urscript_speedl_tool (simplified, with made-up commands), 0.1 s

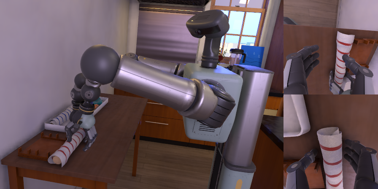R -289 524 974, 0 100 0, 99 0 -14, 73, tips 0 -46 145, 23 45 147, 0 45 146, -23 44 147. L -233 449 786, -21 98 3, -97 -22 15, 63, tips 0 41 145, 23 -40 147, 0 -39 147, -23 -39 147. Base. Camera 545, 2 27 96, 100 -8 0

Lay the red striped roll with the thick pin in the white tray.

right: speedl(in_tool([-0.003, 0.007, -0.005, -0.01, 0.00, 0.04]), a=5)
right: rq_move(136)
right: set_thumb([0.000, 0.036, 0.000])
right: set_index([0.000, -0.036, 0.000])
right: set_middle([0.000, -0.032, 0.000])
right: set_ring([0.000, -0.036, 0.000])
left: speedl(in_tool([0.000, 0.000, 0.000, 0.00, 0.00, 0.00]), a=5)
left: rq_move(126)
left: set_thumb([0.000, 0.000, 0.000])
left: set_index([0.000, 0.000, 0.000])
left: set_middle([0.000, 0.000, 0.000])
left: set_ring([0.000, 0.000, 0.000])
set_base([0.000, 0.000, 0.00])
